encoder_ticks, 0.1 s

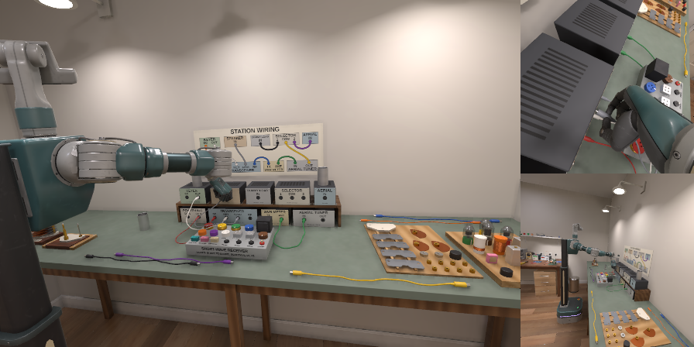R joints 78 41 -87 77 60 -85 138, 658 -246 142, 27 31 -91, -4 -94 -33, 0, tips 18 37 106, 18 56 109, 6 45 63, -10 44 56, -22 42 51. Torso joints 771. Base. Camera -470 -698 529, 96 21 -21, 20 -98 -6
2932,2513,1059,2921,2731,1076,3620,0,18,37,106,18,56,109,6,45,63,-10,44,56,-22,42,51,771,0,0,2048

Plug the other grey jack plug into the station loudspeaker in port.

2934,2501,1061,2900,2730,1081,3611,0,22,63,86,25,30,86,6,45,63,-10,44,56,-22,43,50,771,0,0,2048
